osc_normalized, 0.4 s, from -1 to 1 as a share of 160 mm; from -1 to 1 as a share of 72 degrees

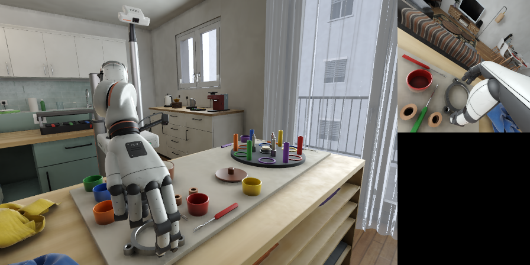R 909 -150 43, 0 0 -100, 100 -3 0, 109, tips 21 1 177, 34 132 179, 9 131 178, -14 57 93, -30 56 84. Base. Camera 1275 -280 315, -81 56 -20, 57 82 -3

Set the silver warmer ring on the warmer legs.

[-0.002, 0.006, -0.056, -0.002, -0.002, 0.007, -0.32, 0.002, 0.028, 0.000, -0.001, -0.046, -0.004, 0.000, -0.007, -0.001, 0.000, 0.000, 0.000, 0.000, 0.000, 0.000, 0.000, 0.000, 0.000]
